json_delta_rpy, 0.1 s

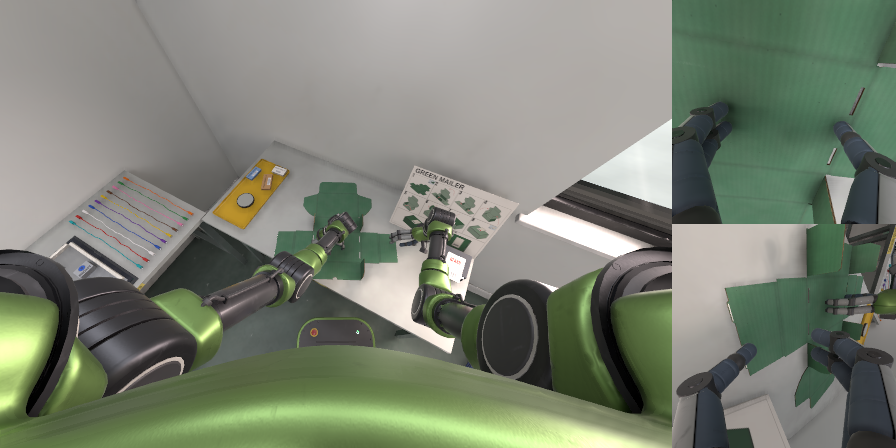R 485 -274 84, 2 69 -73, 3 72 69, 60, tips 0 -39 145, 12 38 146, -12 38 146. L 494 35 17, 2 0 -100, -2 100 0, 114, tips 0 65 145, 12 -67 145, -12 -65 145. Base. Head 0 62. Camera 95 -3 992, 47 0 -88, 0 -100 0

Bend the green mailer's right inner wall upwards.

{"right": {"position": {"x": -0.4, "y": 0.4, "z": -8.0}, "rotation": {"roll": -0.3, "pitch": 0.1, "yaw": 0.3}}, "left": {"grip": 0.79}}
